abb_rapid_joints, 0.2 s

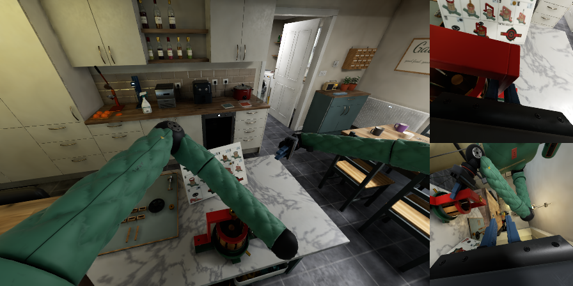R joints 86 64 -107 90 -5 97 -21, 666 -374 379, -56 83 0, 0 0 100, 20. L joints 87 -11 -123 116 41 -102 142, 495 -229 171, 76 9 -64, 10 -99 -2, 12. Torso joints 905. Base. Camera 154 -19 823, 82 -8 -56, -10 -99 -1
T_ROB_R: MoveAbsJ [85.9,64.3,-106.8,90.2,-5.1,96.6,-21.1], vmax, fine, tool0;
T_ROB_R: g_MoveTo 19.6;
T_ROB_L: MoveAbsJ [87.5,-11.2,-122.9,115.8,40.7,-102.5,141.9], vmax, fine, tool0;
T_ROB_L: g_MoveTo 12.0;
Set_torso [905.5];
Set_base [0.0,0.0,0.0];

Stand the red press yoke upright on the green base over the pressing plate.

T_ROB_R: MoveAbsJ [85.8,64.3,-106.8,90.1,-5.1,96.6,-21.2], vmax, fine, tool0;
T_ROB_L: MoveAbsJ [86.7,-11.8,-123.9,114.7,40.5,-102.5,141.5], vmax, fine, tool0;
T_ROB_L: g_MoveTo 0.0;
Set_torso [907.0];
